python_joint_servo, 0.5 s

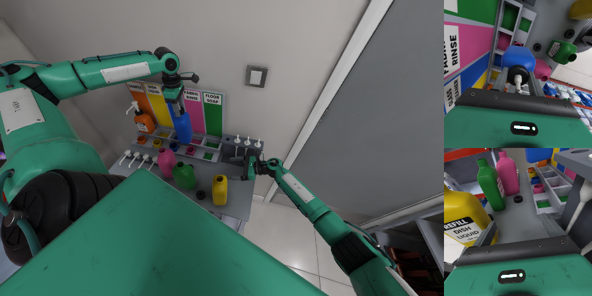R joints 44 2 -73 61 -61 53 -90, 496 239 86, -34 89 -30, 93 36 0, 100. L joints 119 81 -120 105 94 -87 -40, 498 520 317, 1 0 -100, -89 -45 0, 44. Torso joints 711. Base. Camera 120 46 738, 54 35 -76, 55 -84 0
right.servo_j([0.776, 0.030, -1.266, 1.073, -1.067, 0.929, -1.563])
right.gripper.move(0.100)
left.servo_j([2.079, 1.414, -2.092, 1.835, 1.635, -1.525, -0.705])
left.gripper.move(0.044)
torso.move(0.711)
base.move(0.000, 0.000, 0.000)

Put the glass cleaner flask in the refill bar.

right.servo_j([0.776, 0.031, -1.265, 1.072, -1.067, 0.929, -1.565])
left.servo_j([2.103, 1.406, -2.065, 1.637, 1.648, -1.590, -0.500])
left.gripper.move(0.038)
